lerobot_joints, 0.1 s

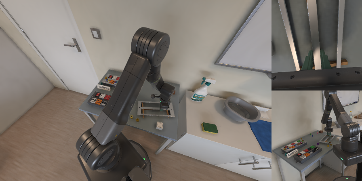R joints 84 54 92 0 34 53, 44 -487 25, 0 0 -100, 68 -73 0, 18. Torso joints 479. Base. Head -43 50. Camera -115 -56 737, 47 -44 -76, -69 -73 0
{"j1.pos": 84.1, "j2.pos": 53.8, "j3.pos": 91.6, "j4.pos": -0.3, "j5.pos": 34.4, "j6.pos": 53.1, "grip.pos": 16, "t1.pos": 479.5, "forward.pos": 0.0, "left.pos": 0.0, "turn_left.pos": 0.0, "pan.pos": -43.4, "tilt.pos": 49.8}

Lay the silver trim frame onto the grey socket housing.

{"j1.pos": 82.9, "j2.pos": 51.6, "j3.pos": 93.2, "j4.pos": -0.3, "j5.pos": 35.0, "j6.pos": 55.3, "grip.pos": 7, "t1.pos": 479.6, "forward.pos": -0.1, "left.pos": 0.0, "turn_left.pos": 0.0, "pan.pos": -43.3, "tilt.pos": 49.8}
